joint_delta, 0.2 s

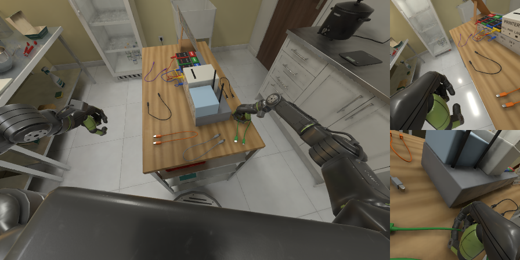R joints 57 31 -67 51 102 -56 -51, 576 -183 -6, -14 12 -98, 56 83 2, 0, tips 19 38 105, 20 51 107, 7 44 68, -10 40 60, -21 40 55. L joints 88 110 -95 142 57 -56 72, 329 376 196, 11 -23 -97, -90 -43 0, 10, tips 17 -29 106, 18 -65 107, 6 -43 74, -10 -40 67, -21 -39 60. Torso joints 467. Base. Head 7 57. Camera 91 10 603, 54 7 -84, 12 -99 0

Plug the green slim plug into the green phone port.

R499500499502499500502500t500508496i501492495m500500497r500500499l500501498 L500500500500500500500501t500500500i499500500m500500500r500500500l500500500 B500500500
